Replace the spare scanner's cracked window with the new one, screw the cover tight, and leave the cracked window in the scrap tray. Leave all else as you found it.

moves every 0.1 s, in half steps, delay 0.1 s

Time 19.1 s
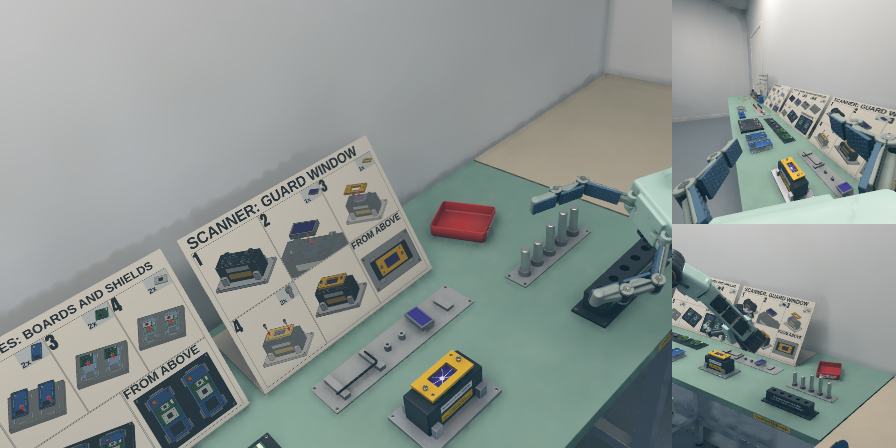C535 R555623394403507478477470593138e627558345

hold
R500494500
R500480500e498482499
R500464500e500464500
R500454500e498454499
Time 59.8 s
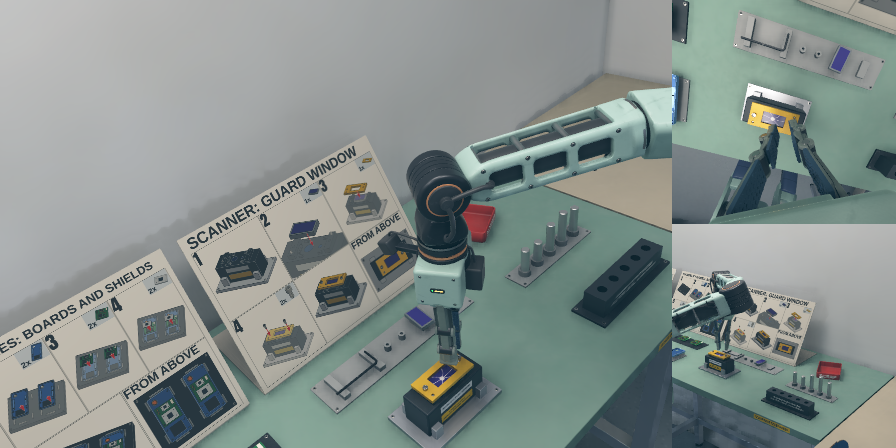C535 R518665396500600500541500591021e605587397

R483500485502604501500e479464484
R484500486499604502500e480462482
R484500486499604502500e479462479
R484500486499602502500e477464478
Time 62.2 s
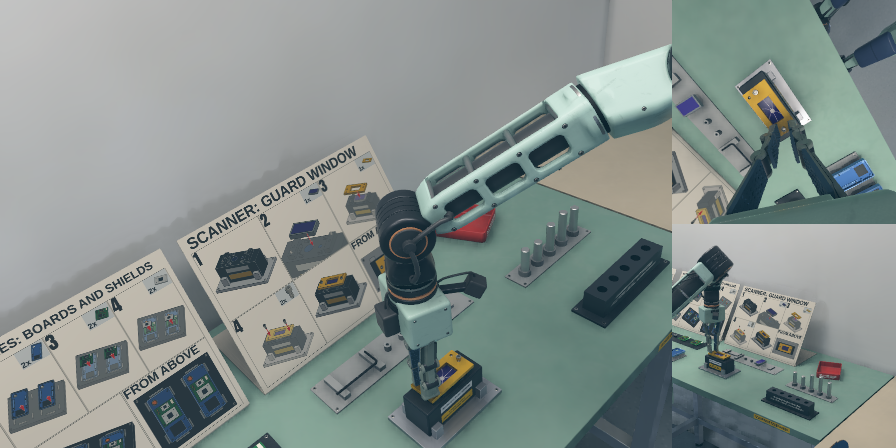C535 R507672387501600500534500406018e586565383

hold
hold
hold
hold
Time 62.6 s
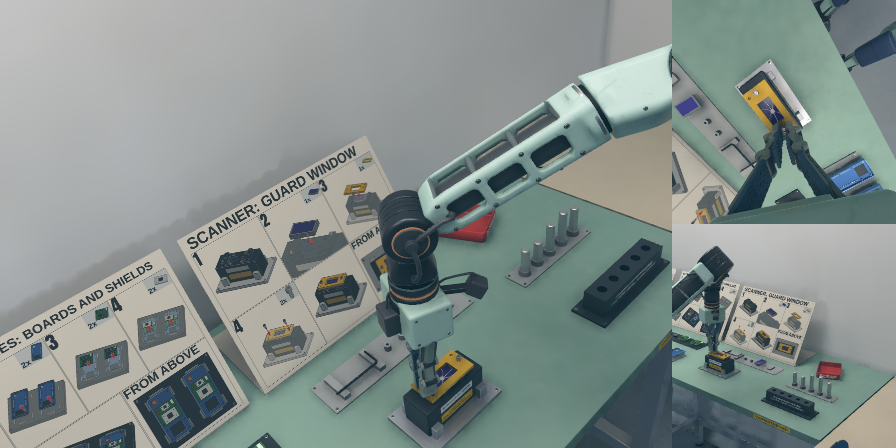C535 R507672388500600500534500406007e587565383

hold
R500500500500496500500
R500500500500460500500
R500500500501414498500e512532527
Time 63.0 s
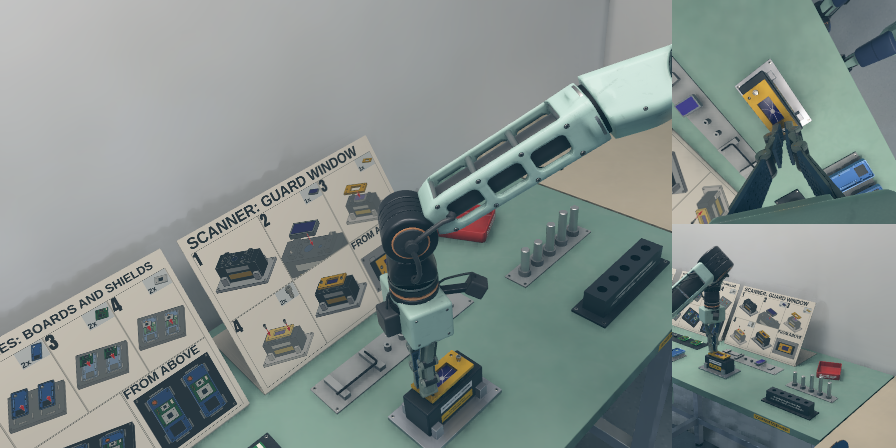C535 R507672388500600500535500406007e587565384

R500500500500388500500
R500500500498384499500
R500500500500382500500e514542531
R501500498500382500500
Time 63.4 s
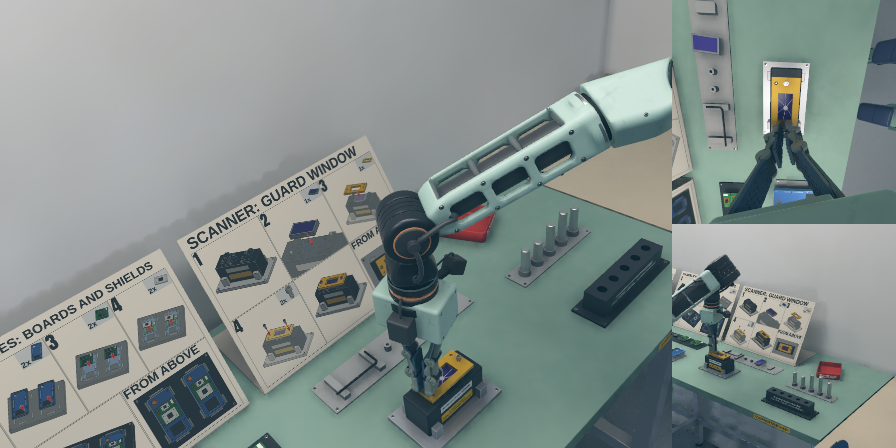C535 R507672388500600500589500455007e589572389

R501500498498382499500e510544527
R501500498498384499500
R501500498500384500500e510542522
R503500499500380500500
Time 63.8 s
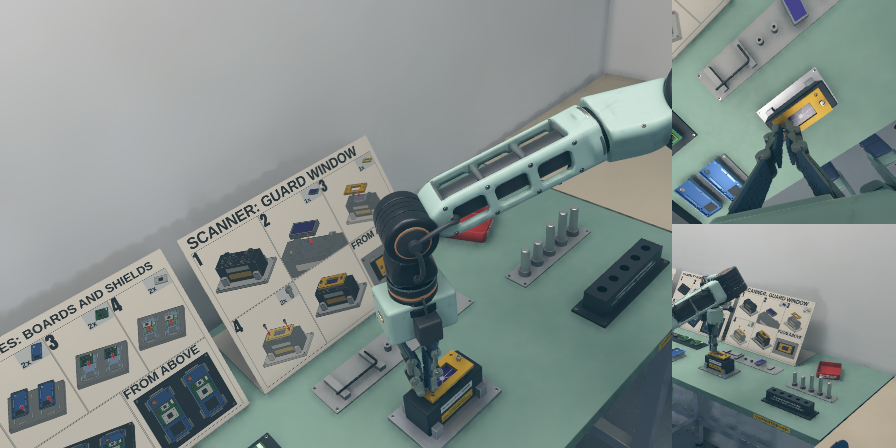C535 R507672388500600500592500540007e592581395

R503500499499380497500
R503500499499382497500e503540517
R503500499499382497500
R502500501498382499500e505536513
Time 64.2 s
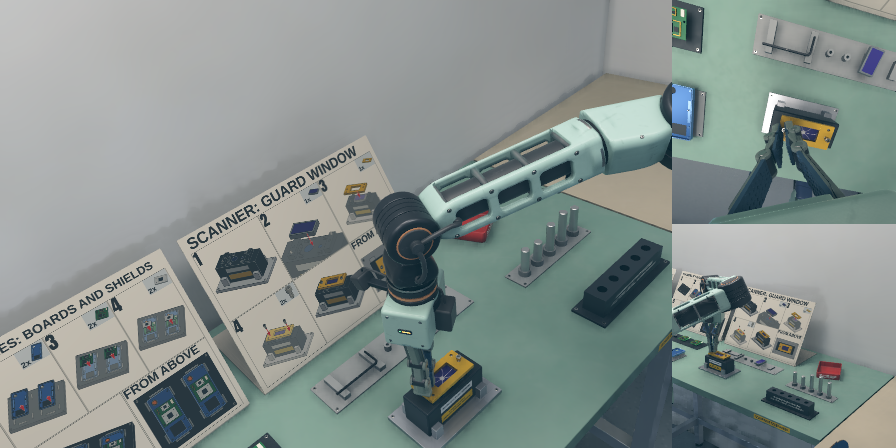C535 R507672387500600501526499596007e593589399

R502500501498382499500
R502500501501382498500e503534512
R502500501501382498500
R502500501501382498500e500530509
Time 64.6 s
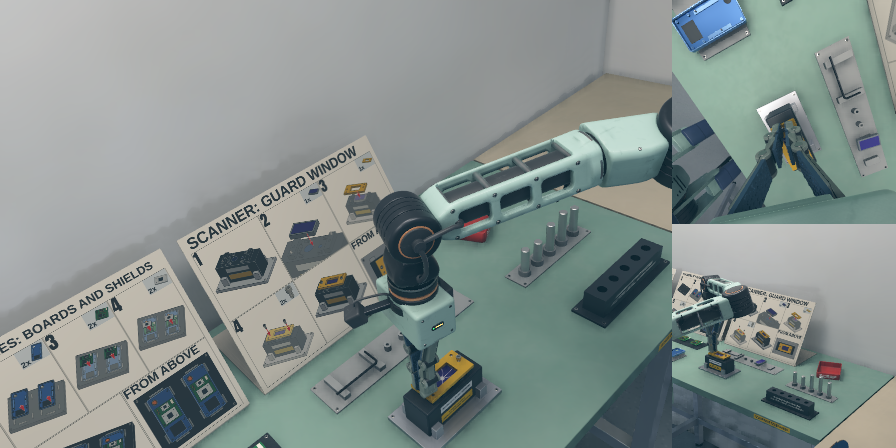C535 R507673387500600500442500582007e593596402

R502500501501384498500
R502500501499382497500e501528507
R502500501499382497500
R501500503501382498500e497526505
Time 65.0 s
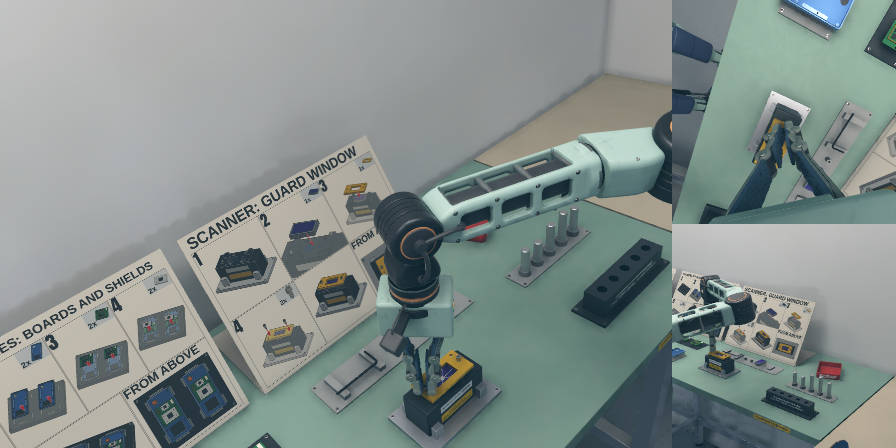C535 R507673387500600500400500506007e593602403

R502500501501382498500
R501500503501384498500e500520504
R502500501501382498500e500522504
R502500501501384498500
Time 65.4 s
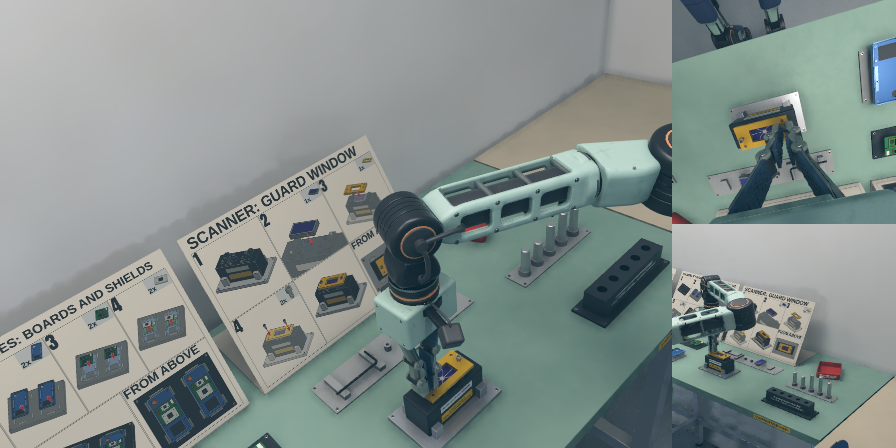C535 R507673387500600500432500427006e593607404

R500500500501422498500e495514502
R500500500500468500500
hold
hold
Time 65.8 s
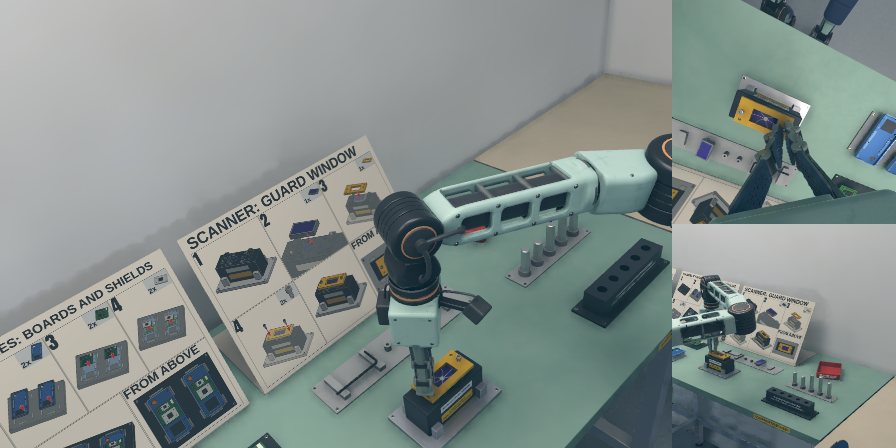C535 R507673387500600500482500402006e593611405

R500500500500500500514
R500500500500500500510
hold
hold
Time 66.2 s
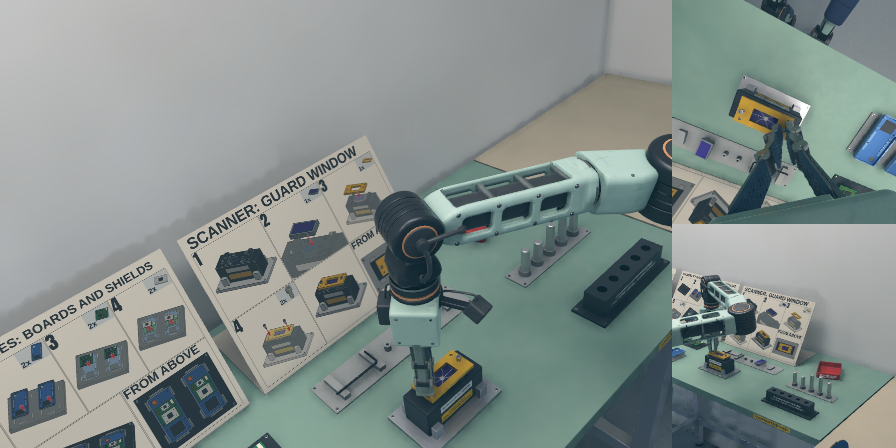C535 R507673387500600500483500402012e593611405

R500500500500504500500
R500500500500540500500
R500500500500586500500e499484497
R500500500500610500500
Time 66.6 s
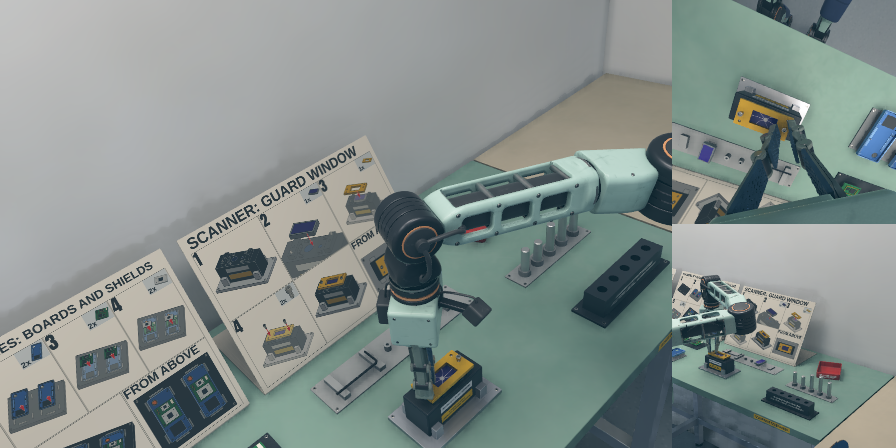C535 R507673387500600500470500404017e593610405

R500500500499618502500e502480496
R500498500499618502500
R500500500499618502500e500480496
R499500502499618502500
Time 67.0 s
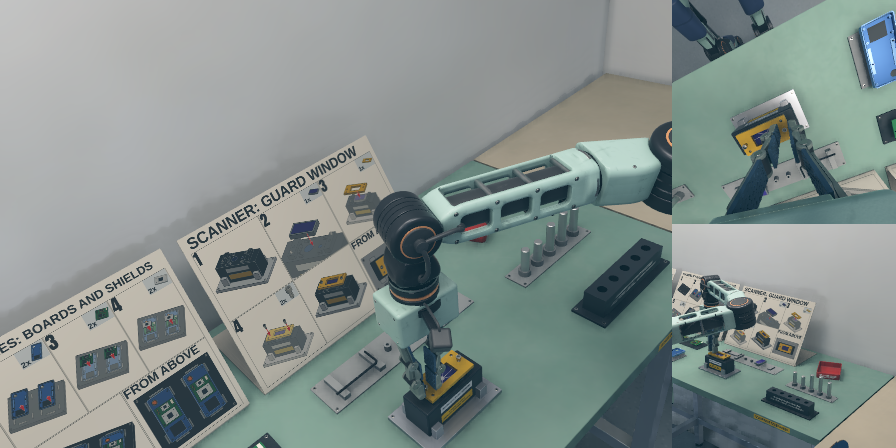C535 R507672387500600500409500459017e593605404

R500500500499618502500e503478495
R502498501500618500500
R500500500500616500500e501476494
R498500499501616503500
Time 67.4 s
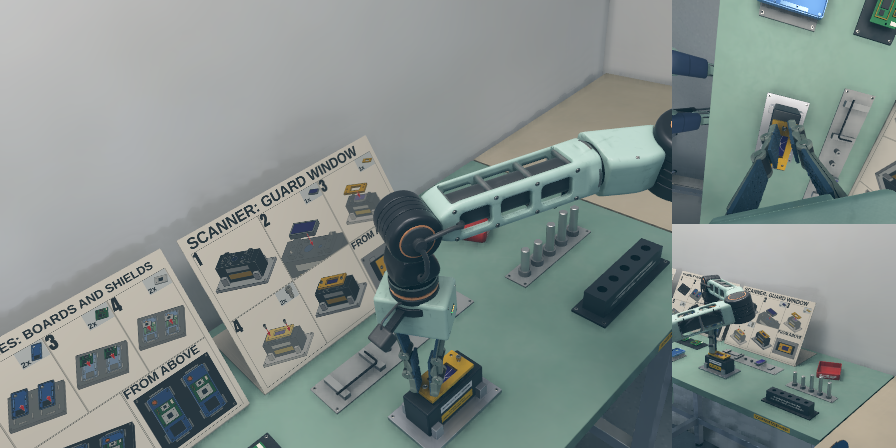C535 R507672387501600500411501546017e593599402

R500500500501620503500e502474492
R502500501499618502500
R500500500499616502500
R500500500500618500500e497468488
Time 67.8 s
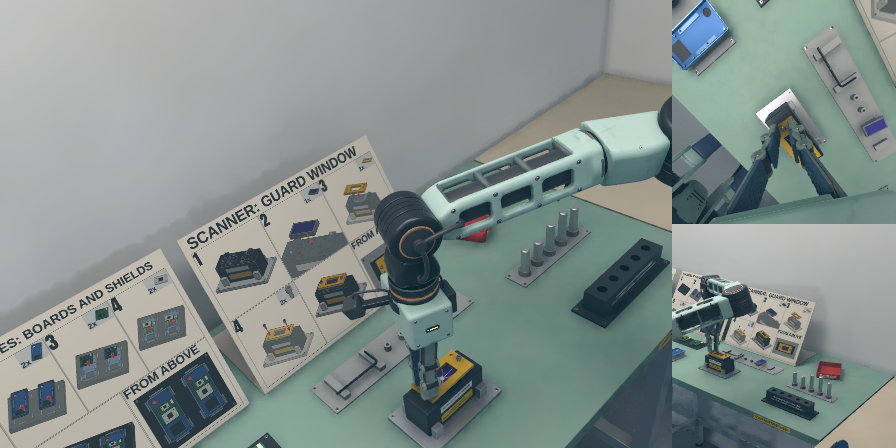C535 R507672387500600500479500598017e594593401

R498500499500620500500
R500500500500620500500e496466485
R500500500501618503500
R500500500501616503500e497464483
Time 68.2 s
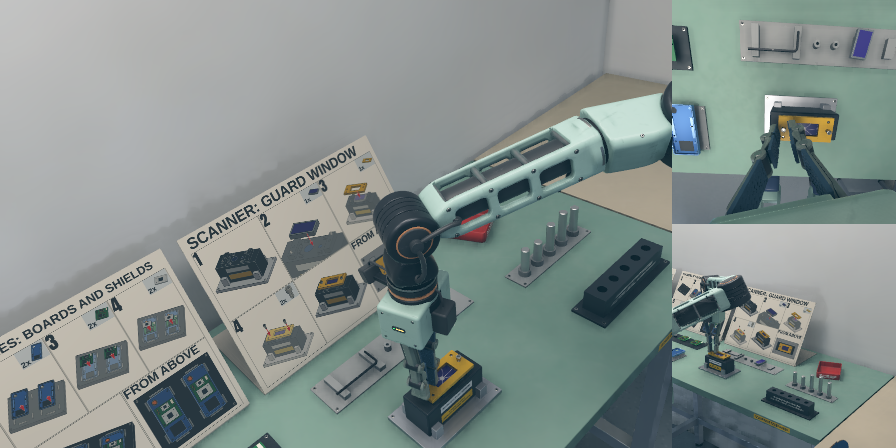C535 R507672387501600500562499578017e592586397

R500500500500618500500
R500500500500618500500
R500500500499618502500e491462476
R501500498499616502500
